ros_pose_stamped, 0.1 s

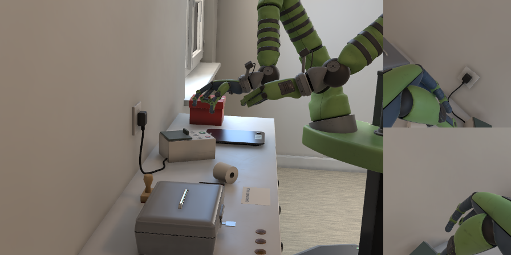R 587 -305 154, 82 8 -57, 18 -98 13, 42, tips 15 0 145, 15 79 144, 7 34 80. L 660 -8 230, 3 -87 -49, -100 -6 3, 22, tips 16 -11 146, 15 -61 144, 6 -35 80. Camera 1732 1106 539, -59 -77 -25, -79 61 3
right_pose: {position: {x: 0.5868, y: -0.3055, z: 0.1535}, orientation: {x: 0.879, y: 0.111, z: 0.464, w: 0.013}}
right_gripper: {position: 0.0416}
right_thumb: {thumb_x: 0.0153, thumb_y: -0.0001, thumb_z: 0.1454}
right_index: {index_x: 0.0150, index_y: 0.0792, index_z: 0.1440}
right_middle: {middle_x: 0.0068, middle_y: 0.0337, middle_z: 0.0804}
left_pose: {position: {x: 0.6605, y: -0.0080, z: 0.2297}, orientation: {x: 0.634, y: -0.587, z: 0.356, w: 0.355}}
left_gripper: {position: 0.0217}
left_thumb: {thumb_x: 0.0159, thumb_y: -0.0110, thumb_z: 0.1463}
left_index: {index_x: 0.0153, index_y: -0.0608, index_z: 0.1440}
left_middle: {middle_x: 0.0062, middle_y: -0.0347, middle_z: 0.0804}

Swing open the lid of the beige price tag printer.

right_pose: {position: {x: 0.5868, y: -0.2944, z: 0.1431}, orientation: {x: 0.883, y: 0.112, z: 0.456, w: 0.007}}
right_gripper: {position: 0.0421}
right_thumb: {thumb_x: 0.0153, thumb_y: 0.0007, thumb_z: 0.1458}
right_index: {index_x: 0.0149, index_y: 0.0814, index_z: 0.1440}
right_middle: {middle_x: 0.0073, middle_y: 0.0334, middle_z: 0.0808}
left_pose: {position: {x: 0.6710, y: -0.0718, z: 0.2065}, orientation: {x: 0.605, y: -0.634, z: 0.326, w: 0.353}}
left_gripper: {position: 0.0109}
left_thumb: {thumb_x: 0.0149, thumb_y: -0.0183, thumb_z: 0.1463}
left_index: {index_x: 0.0153, index_y: -0.0589, index_z: 0.1435}
left_middle: {middle_x: 0.0064, middle_y: -0.0334, middle_z: 0.0807}
